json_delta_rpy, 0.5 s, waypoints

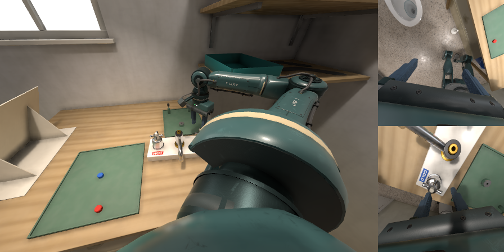R 261 -501 962, 0 0 -100, 97 -25 0, 47. L 306 281 1163, 0 0 -100, 0 -100 0, 110. Base. Head -61 38. Camera 71 -75 1310, 39 -69 -61, -87 -49 0

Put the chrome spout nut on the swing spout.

{"right": {"position": {"x": 156.0, "y": -95.0, "z": -84.5}, "rotation": {"roll": -0.2, "pitch": -0.2, "yaw": -33.7}}, "left": {"position": {"x": 0.6, "y": -0.4, "z": -0.1}}, "base": {"forward": 0.1, "left": 0.0, "turn_left": 0.0}}
